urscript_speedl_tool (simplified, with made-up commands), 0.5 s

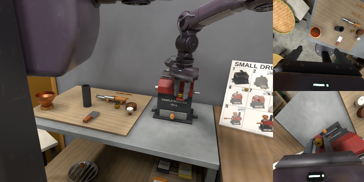R 191 294 729, 0 100 -1, -65 0 76, 34. L -412 86 827, 0 100 0, 100 0 -6, 110. Base. Camera 439, 1 36 93, 100 -2 0

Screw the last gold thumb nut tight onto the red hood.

right: speedl(in_tool([0.004, 0.011, -0.041, 0.00, 0.00, -0.05]), a=5)
right: rq_move(169)
left: speedl(in_tool([0.000, 0.000, 0.000, 0.00, 0.00, 0.00]), a=5)
left: rq_move(0)
set_base([0.000, 0.000, 0.000])
